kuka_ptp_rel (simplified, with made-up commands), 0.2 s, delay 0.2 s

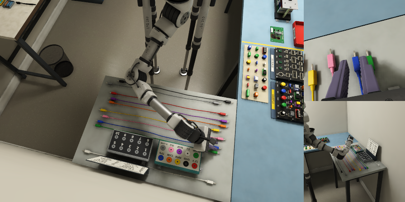R joints 43 60 -81 94 -92 61 -38, 796 207 42, 14 72 -68, 98 -19 -1, 19. Torso joints 662. Base. Camera 967 -36 952, -39 -7 -92, -6 100 -5

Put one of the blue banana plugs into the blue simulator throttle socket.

PTP_REL {A1 0.26, A2 -0.16, A3 -0.08, A4 -0.04, A5 0.22, A6 0.15, A7 -0.56}
